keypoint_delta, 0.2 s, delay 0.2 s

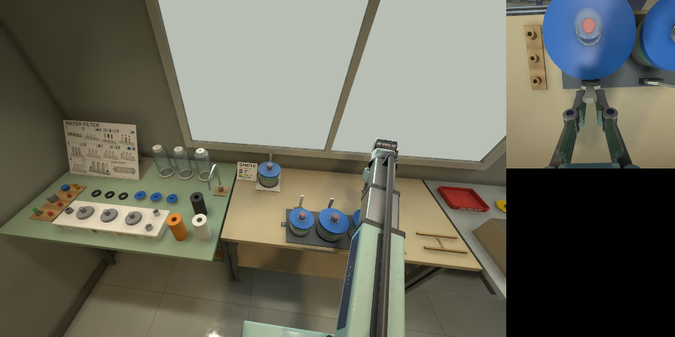R 483 667 536, -4 95 -30, -99 0 12, 13. Base. Camera 801, 0 67 74, 100 0 0

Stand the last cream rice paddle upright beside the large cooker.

R500527500495501501506501500 B500500500
